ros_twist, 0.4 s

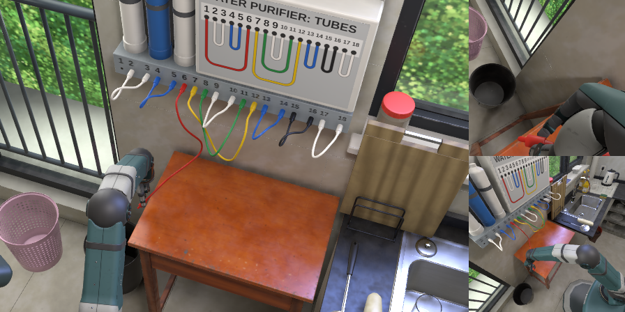R 584 188 57, -34 -20 -92, 83 40 -39, 2, tips 15 35 124, 16 58 126, 6 45 63. Base. Camera -333 -455 1649, 59 22 -78, 40 -91 4

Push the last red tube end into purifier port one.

twist: {linear: {x: 0.016, y: 0.095, z: 0.022}, angular: {x: 0.44, y: -0.60, z: -0.31}}
gripper: {position: 0.000}
thumb: {thumb_x: 0.000, thumb_y: 0.000, thumb_z: 0.000}
index: {index_x: 0.000, index_y: 0.000, index_z: 0.000}
middle: {middle_x: 0.000, middle_y: 0.000, middle_z: 0.000}
cmd_vel: {linear: {x: 0.000, y: 0.000}, angular: {z: 0.000}}
